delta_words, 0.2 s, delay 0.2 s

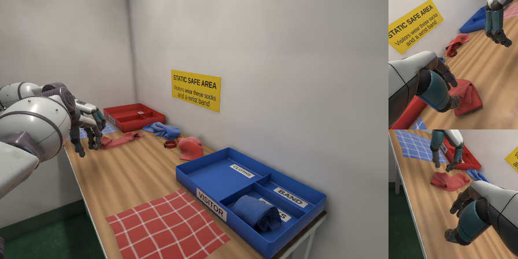R -431 384 771, 0 100 0, 21 0 98, 42, tips 21 26 153, 30 89 155, 6 89 155. L -499 388 992, 22 98 1, -97 22 -5, 24, tips 21 -36 153, 30 -80 155, 6 -81 154. Base. Camera 477, 0 36 93, 100 -1 0

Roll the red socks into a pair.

R right 0 open 1t500500500i500501500m500499500 L left 12 down 10 tipleft 5 close 11t500493499i500508499m499506500 B500500500
